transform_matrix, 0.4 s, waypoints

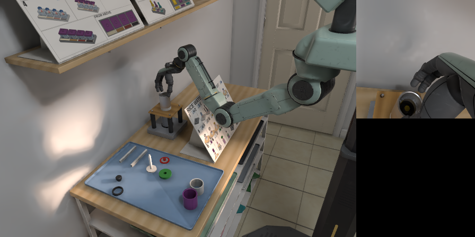R 782 -66 244, 7 20 -98, 95 -30 1, 60, tips 20 15 149, 31 95 150, 8 94 150, -14 52 68. Base. Camera -70 902 877, 53 -66 -53, -80 -59 -6
matrix: 0.288 0.955 0.070 0.782 0.933 -0.297 0.203 -0.066 0.215 0.007 -0.977 0.244; gripper: 0.060; thumb: 0.020 0.015 0.149; index: 0.031 0.095 0.150; middle: 0.008 0.094 0.150; ring: -0.014 0.052 0.068
base: 0.000 0.000 0.000

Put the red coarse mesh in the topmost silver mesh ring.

matrix: 0.288 0.955 0.068 0.781 0.933 -0.296 0.203 -0.066 0.214 0.005 -0.977 0.264; gripper: 0.067; thumb: 0.019 0.013 0.149; index: 0.031 0.098 0.150; middle: 0.008 0.099 0.149; ring: -0.014 0.049 0.079
